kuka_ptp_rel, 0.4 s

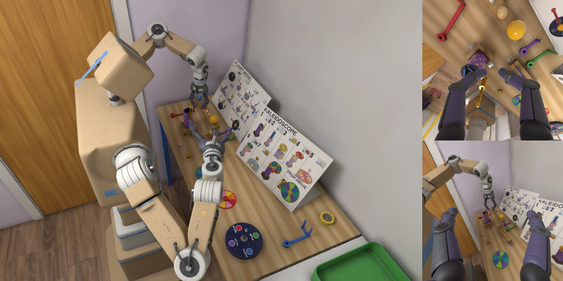R joints 27 56 3 144 -46 12 -164, 325 -125 403, 33 94 -7, 92 -34 -21, 126, tips 0 -74 146, 0 74 147. L joints 120 30 -126 95 -70 24 -69, 418 291 175, -4 3 -100, 76 -64 -5, 21, tips 0 19 146, 0 -18 146. Torso joints 488. Base. Camera 37 -848 1098, 27 66 -70, 93 -35 2

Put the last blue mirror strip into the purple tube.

R: PTP_REL {A1 -0.07, A2 0.05, A3 0.13, A4 0.21, A5 0.05, A6 -0.06, A7 0.15}
L: PTP_REL {A1 -8.90, A2 -11.39, A3 7.54, A4 -12.04, A5 -1.70, A6 -2.68, A7 33.31}
L: GRIP(20.6)
